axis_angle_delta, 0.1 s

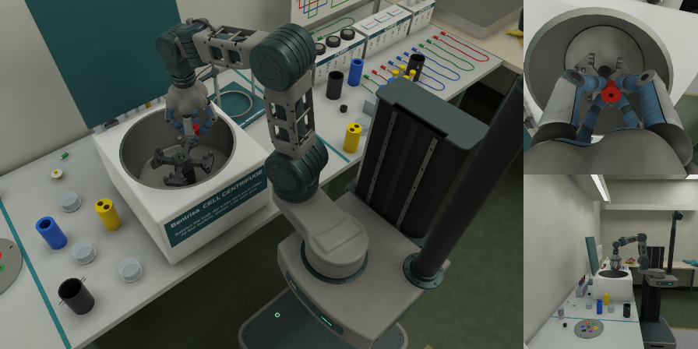R 121 -477 269, 0 0 -100, 62 79 0, 27, tips 0 -23 156, 23 0 156, 0 23 157, -23 0 156. Base. Camera 494 269 1053, -40 -50 -77, -77 64 -1

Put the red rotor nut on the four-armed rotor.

position: 2.9 -1.2 -0.9; rotation: 0.00 0.00 1.00 9.0; gripper: 1.2; thumb: 0.0 1.6 -0.7; index: -2.7 0.0 -1.6; middle: 0.0 -2.7 -1.6; ring: 2.6 0.0 -1.5
base: 0.0 0.0 0.0
